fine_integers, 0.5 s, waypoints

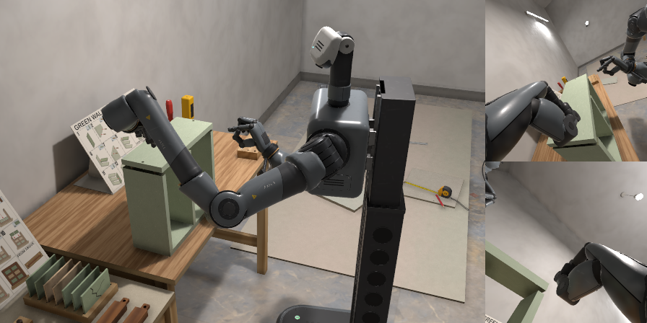R 397 -126 317, 97 -26 3, -4 -2 100, 0, tips 34 49 87, 23 44 123, 6 44 80, -13 40 69. L 565 185 408, -8 -29 -95, -14 95 -28, 0, tips 36 -44 85, 22 -34 118, 6 -44 75, -13 -40 67. Base. Camera 51 1472 1092, 17 -86 -48, -98 -18 -1
39688,-12613,31718,13133,9749,10500,0,3447,4898,8659,2321,4389,12258,560,4411,8043,-1303,4004,6941,56461,18461,40768,2026,-30078,4374,0,3612,-4424,8454,2244,-3433,11796,560,-4370,7485,-1312,-4047,6696,0,0,0

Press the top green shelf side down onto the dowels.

41579,-10644,34169,13152,10332,10441,0,2738,4395,8121,2372,4684,12360,560,4411,7543,-1303,4004,6641,56359,17647,38269,2024,-30078,4376,0,3012,-4015,8052,2347,-5170,12513,560,-4369,7472,-1306,-4047,6685,4,0,4
